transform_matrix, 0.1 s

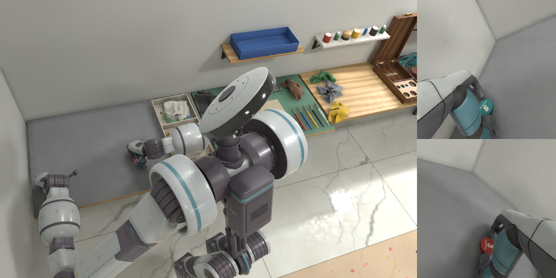R 576 78 3, 3 1 -100, 100 8 3, 29, tips 24 23 133, 25 92 135, 8 54 93. L 623 491 2, 2 1 -100, -93 -37 -2, 28, tips 24 -24 133, 25 -92 135, 8 -54 93. Base. Camera -381 511 1531, 45 -42 -78, -58 -81 10
right matrix: -0.082 0.996 0.032 0.576 0.997 0.082 0.011 0.078 0.008 0.033 -0.999 0.003; gripper: 0.029; thumb: 0.024 0.023 0.133; index: 0.025 0.092 0.135; middle: 0.008 0.054 0.093
left matrix: 0.368 -0.929 0.020 0.623 -0.930 -0.368 0.010 0.491 -0.002 -0.022 -1.000 0.002; gripper: 0.028; thumb: 0.024 -0.024 0.133; index: 0.025 -0.092 0.135; middle: 0.008 -0.054 0.093
base: 0.000 0.000 0.000

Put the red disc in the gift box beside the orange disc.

right matrix: -0.079 0.996 0.033 0.576 0.997 0.079 0.011 0.077 0.009 0.033 -0.999 -0.001
left matrix: 0.368 -0.929 0.020 0.623 -0.930 -0.368 0.011 0.491 -0.003 -0.023 -1.000 -0.002; gripper: 0.029; thumb: 0.024 -0.024 0.134
